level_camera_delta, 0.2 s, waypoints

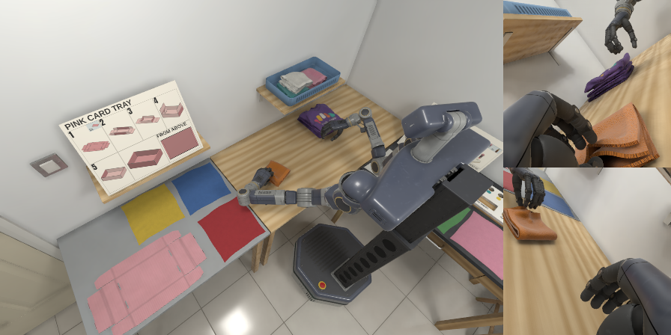R 479 1115 1019, -34 93 -11, -94 -34 -1, 46, tips 15 16 124, 21 77 125, 4 77 125, -13 78 122, -28 80 109. L 126 1180 774, 38 77 52, -42 64 -64, 16, tips 16 -34 123, 21 -64 125, 4 -65 124, -13 -62 122, -28 -64 110. Base. Camera 1225, 2 81 58, 100 -2 0

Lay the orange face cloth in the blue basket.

R500500500500500500501t500500500i500500500m500500500r500499500l500500500 L492500489500500500503t499506502i500498501m500499501r500496500l500496500 B500500500
